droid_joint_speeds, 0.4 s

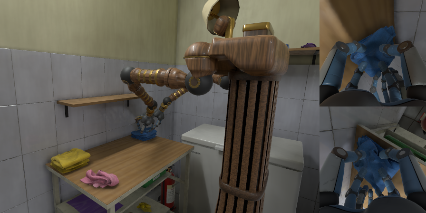R joints 53 96 -124 101 62 -28 -89, 786 -304 105, 49 21 -85, -82 45 -36, 55, tips 0 -37 179, 37 0 179, 0 37 179, -37 0 179. L joints 4 95 -124 91 55 -46 -45, 754 -158 108, 49 -21 -84, 81 46 36, 54, tips 0 37 179, 37 0 179, 0 -37 179, -37 0 179. Torso joints 382. Base. Camera -273 1060 592, 57 -81 -17, -81 -58 3

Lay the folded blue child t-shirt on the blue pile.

[0.01, 0.00, 0.05, -0.04, -0.01, 0.00, 0.05, 0.72, 0.000, 0.000, 0.000, 0.000, 0.000, 0.000, 0.000, 0.000, 0.000, 0.000, 0.000, 0.000, 0.02, 0.02, 0.02, -0.07, 0.00, 0.03, 0.00, 0.72, 0.000, 0.000, 0.000, 0.000, 0.000, 0.000, 0.000, 0.000, 0.000, 0.000, 0.000, 0.000, 0.001, 0.000, 0.000, 0.000]
